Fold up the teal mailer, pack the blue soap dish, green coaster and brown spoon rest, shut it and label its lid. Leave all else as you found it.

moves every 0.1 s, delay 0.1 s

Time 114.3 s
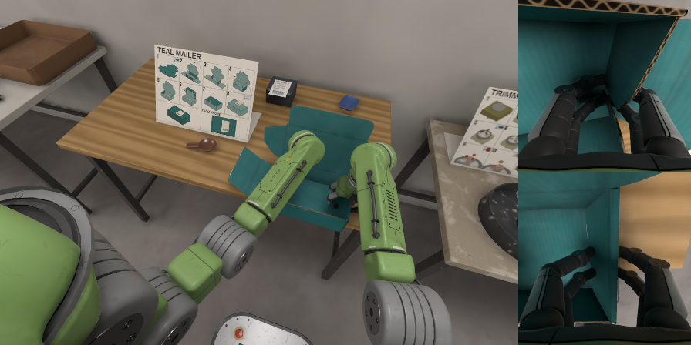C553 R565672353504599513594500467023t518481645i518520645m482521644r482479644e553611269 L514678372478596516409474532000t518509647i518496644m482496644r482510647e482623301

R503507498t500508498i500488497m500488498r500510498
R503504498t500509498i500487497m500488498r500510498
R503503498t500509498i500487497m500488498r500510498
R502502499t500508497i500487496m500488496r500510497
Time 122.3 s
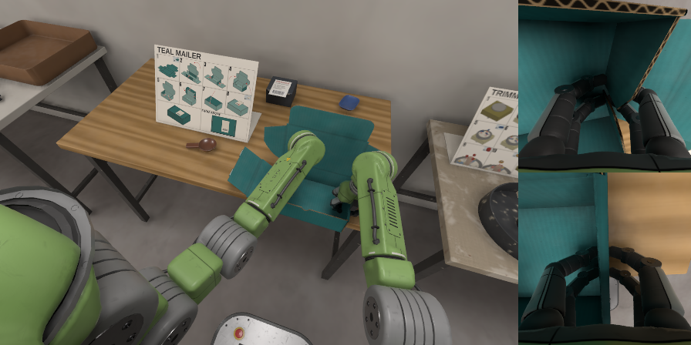C553 R568675353506598518594500467014t519483645i518514645m482513646r482484646e553613266 L514678372478596516409474532000t518509647i518496644m482496644r482510647e482623301

R501492505509500497500t500495501i500508502m500509501r500494501
R502493506511500496500r500496501
R502495507513500495500t500499500r500498500
R502496507514500495500m500501500
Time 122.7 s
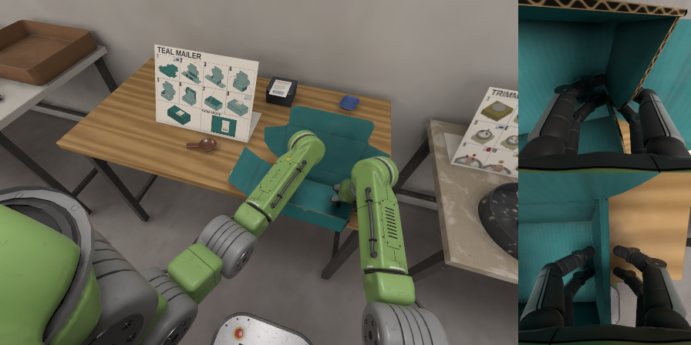C553 R569672356511594533594500467027t519478647i518521647m482522647r482476647e552616259 L514678372478596515409474532000t518509647i518496644m482496644r482510647e482623301

R502495507514500495500i500501500
R503495507513500495500r500502500
R503496506513500495500t500503500i500497500m500497500r500501500
R502498506515500495500t500503499i500494499m500495499r500506499
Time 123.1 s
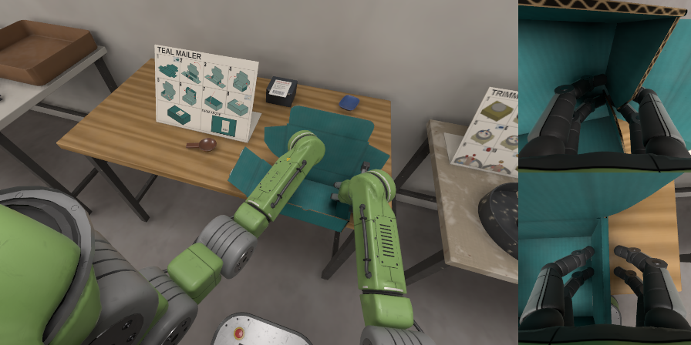C553 R570670360517585550594500467027t519479647i518521647m482522647r482475647e551620252 L514678372478596515409474532000t518509647i518496644m482496644r482510647e482623301

R502499507516500494500t500510497i500485495m500485495r500516495
R502500507516500494500t500516493i500476489m500476489r500527489
R502500506515500494500t500517492i500476487m500476488r500528487
R500499504510500496500t500494503i500508503m500508504r500496503
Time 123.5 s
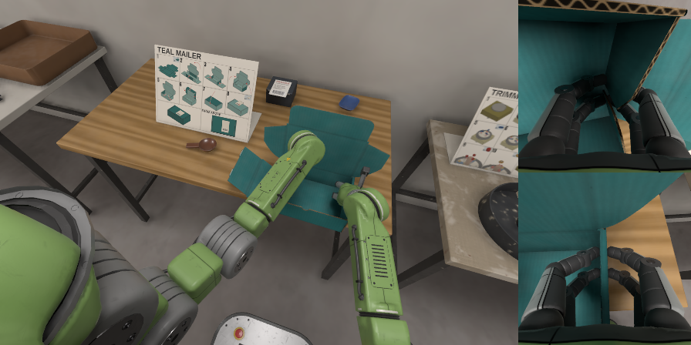C553 R571669363523570567594500467004t518488643i518508643m482509642r482489642e550625244 L514678372478596516409474532000t518509647i518496644m482496644r482510647e482623301

Rt500492504i500512505m500512506r500491505
R499498501502500500500t500491504i500514505m500513506r500490505
Rt500500501i500502502m500502502r500496502
Rt500506500i500495500m500494500r500501500
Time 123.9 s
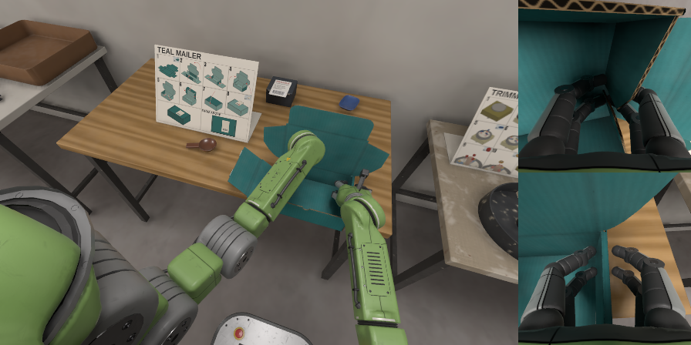C553 R571668363524567570594500467024t518480648i518520648m482520648r482479648e550626243 L514678372478596516409474532000t518509647i518496644m482496644r482510647e482623301

Rt500507499i500493499r500503499
Rt500507499i500493499m500493499
Rt500501499i500494499m500493499
Ri500494499
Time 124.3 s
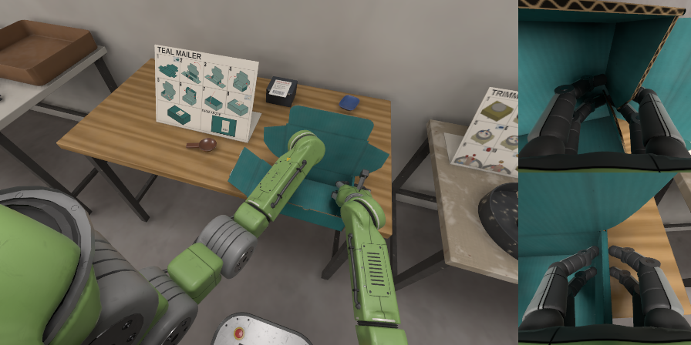C553 R571669363524567570594500467010t518486647i518512647m482513647r482480647e550626242 L514678372478596516409474532000t518509647i518496644m482496644r482510647e482623301

Rt500506497i500494497m500493497r500508497
R500500500t500516494i500484492m500483491r500520492
Rt500523489i500474485m500473484r500530485
Rt500523488i500472483m500471482r500526487
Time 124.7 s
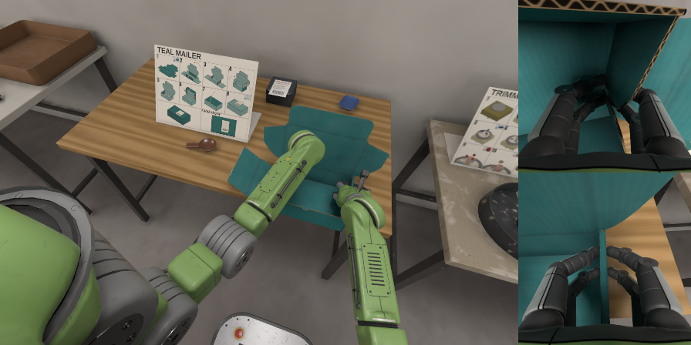C553 R571669363524567570594500467003t518489646i518508645m482509645r482489644e550626242 L514678372478596516409474532000t518509647i518496644m482496644r482510647e482623301

Ri500473484r500521490
R499501500r500520490
R499503500
R499504500
R499506500
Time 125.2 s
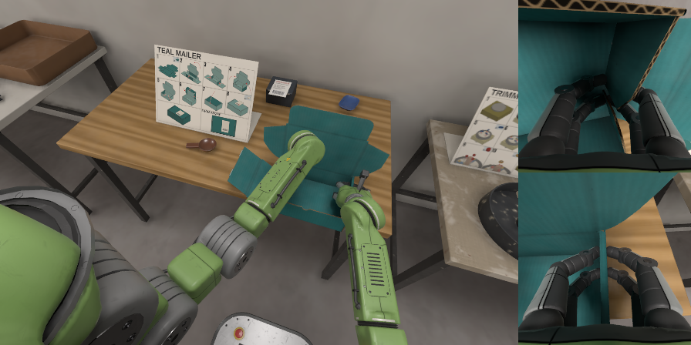C553 R571669363524567571594500467003t518490646i518508645m482509645r482490644e550626243 L514678372478596516409474532000t518509647i518496644m482496644r482510647e482623301

R499508500
R499509500
R499511500r500519491
R499512500
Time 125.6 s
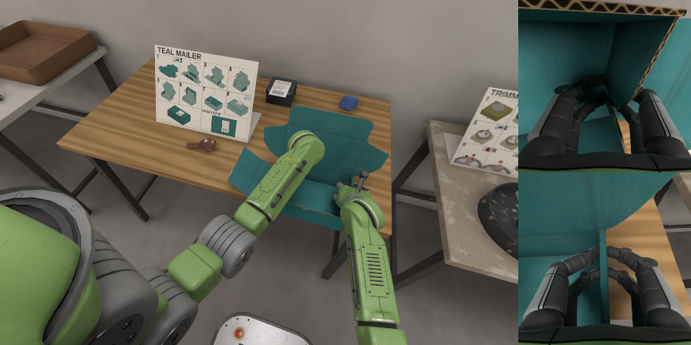C553 R571669364525566571594500467003t518490645i518508645m482509645r482490644e550626243 L514678372478596516409474532000t518509647i518496644m482496644r482510647e482623301

hold
R499512500r500523487
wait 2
R499506500
R499500500t500516493i500479489m500478489r500518492
R499497500t500505498i500492497m500492497r500506498
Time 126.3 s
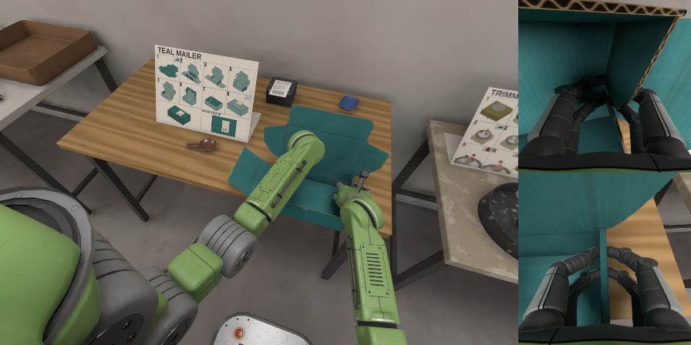C553 R571669363524567570594500467003t518490646i518508645m482509645r482490643e550626243 L514678372478596516409474532000t518509647i518496644m482496644r482510647e482623301

R499495500t500499500i500501500m500501500r500500499
R499495500i500501500r500499500
Rt500499499i500501499m500501499r500499499
Rt500499499i500502499m500501499r500499499
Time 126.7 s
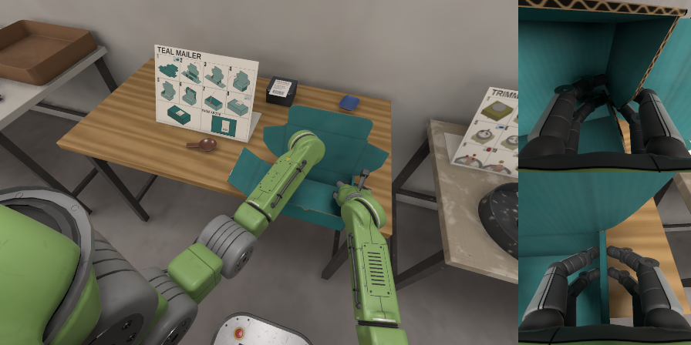C553 R571668363524567570594500467008t518487646i518511646m482512646r482487644e550626242 L514678372478596516409474532000t518509647i518496644m482496644r482510647e482623301

Rt500494500i500506500m500506500r500495500
Rt500488501i500515501m500514501r500486502
R500500500t500489501i500513501m500514501r500484502
Ri500509501m500509501r500485502
